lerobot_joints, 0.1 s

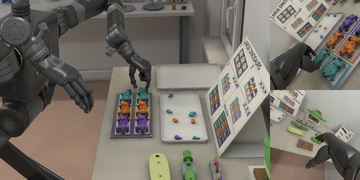R joints 105 90 -58 121 -87 94 -149, 356 -398 312, 0 0 -100, 100 0 0, 96, tips 15 -12 123, 21 106 124, 4 106 125, -13 107 122, -28 104 102. L joints 108 66 -118 138 43 -61 78, 394 205 63, 1 -2 -100, -99 17 -2, 19, tips 15 -23 125, 15 -71 126, 6 -43 74, -9 -40 66, -22 -39 60. Torso joints 237. Base. Camera 779 -1266 827, -24 86 -46, 97 25 -4
{"right_j1.pos": 105.1, "right_j2.pos": 90.0, "right_j3.pos": -57.7, "right_j4.pos": 120.9, "right_j5.pos": -87.3, "right_j6.pos": 94.4, "right_j7.pos": -148.9, "right_grip.pos": 100, "right_thumb_x.pos": 15.0, "right_thumb_y.pos": -12.0, "right_thumb_z.pos": 123.1, "right_index_x.pos": 21.1, "right_index_y.pos": 105.6, "right_index_z.pos": 124.2, "right_middle_x.pos": 4.0, "right_middle_y.pos": 106.3, "right_middle_z.pos": 125.3, "right_ring_x.pos": -12.5, "right_ring_y.pos": 106.7, "right_ring_z.pos": 121.6, "right_little_x.pos": -28.1, "right_little_y.pos": 104.4, "right_little_z.pos": 102.2, "left_j1.pos": 108.0, "left_j2.pos": 65.9, "left_j3.pos": -118.3, "left_j4.pos": 138.5, "left_j5.pos": 42.6, "left_j6.pos": -60.7, "left_j7.pos": 78.1, "left_grip.pos": 20, "left_thumb_x.pos": 14.9, "left_thumb_y.pos": -23.0, "left_thumb_z.pos": 124.6, "left_index_x.pos": 14.9, "left_index_y.pos": -71.3, "left_index_z.pos": 125.5, "left_middle_x.pos": 6.0, "left_middle_y.pos": -43.3, "left_middle_z.pos": 73.8, "left_ring_x.pos": -9.5, "left_ring_y.pos": -40.1, "left_ring_z.pos": 66.0, "left_little_x.pos": -21.5, "left_little_y.pos": -39.3, "left_little_z.pos": 59.5, "t1.pos": 237.2, "forward.pos": 0.0, "left.pos": 0.0, "turn_left.pos": 0.0}

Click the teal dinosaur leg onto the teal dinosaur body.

{"right_j1.pos": 105.1, "right_j2.pos": 89.9, "right_j3.pos": -57.7, "right_j4.pos": 120.9, "right_j5.pos": -87.3, "right_j6.pos": 94.4, "right_j7.pos": -148.9, "right_grip.pos": 100, "right_thumb_x.pos": 14.9, "right_thumb_y.pos": -12.0, "right_thumb_z.pos": 123.1, "right_index_x.pos": 21.1, "right_index_y.pos": 105.6, "right_index_z.pos": 124.2, "right_middle_x.pos": 3.9, "right_middle_y.pos": 106.3, "right_middle_z.pos": 125.3, "right_ring_x.pos": -12.6, "right_ring_y.pos": 106.7, "right_ring_z.pos": 121.6, "right_little_x.pos": -28.2, "right_little_y.pos": 104.3, "right_little_z.pos": 102.2, "left_j1.pos": 108.5, "left_j2.pos": 67.7, "left_j3.pos": -118.2, "left_j4.pos": 140.8, "left_j5.pos": 42.7, "left_j6.pos": -61.8, "left_j7.pos": 77.8, "left_grip.pos": 20, "left_thumb_x.pos": 15.0, "left_thumb_y.pos": -22.8, "left_thumb_z.pos": 124.6, "left_index_x.pos": 14.7, "left_index_y.pos": -70.9, "left_index_z.pos": 125.5, "left_middle_x.pos": 5.9, "left_middle_y.pos": -43.7, "left_middle_z.pos": 73.9, "left_ring_x.pos": -9.5, "left_ring_y.pos": -40.1, "left_ring_z.pos": 65.6, "left_little_x.pos": -21.4, "left_little_y.pos": -39.3, "left_little_z.pos": 59.6, "t1.pos": 237.2, "forward.pos": 0.0, "left.pos": -0.1, "turn_left.pos": 0.0}
